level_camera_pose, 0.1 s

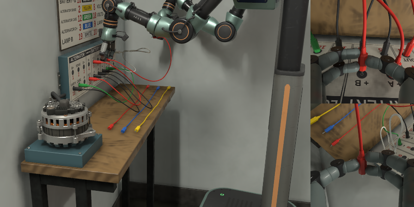R 8 245 1851, -36 87 -34, -56 -49 -67, 7, tips 0 -12 129, 12 12 130, -12 12 130. L -208 310 1591, -16 99 4, -22 0 -98, 6, tips 0 13 129, 12 -11 130, -12 -11 130. Base. Camera 501, 0 30 95, 100 -1 0
R502561713464587466444451433007t500500500i500500500m500500500 L448578648484599504478500402006t500500500i500500500m500500500 B500500500

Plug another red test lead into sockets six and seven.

R502561713464587466444451433000t500516489i500487493m500486492 L447578648484599504478500402000t500484490i500514491m500514491
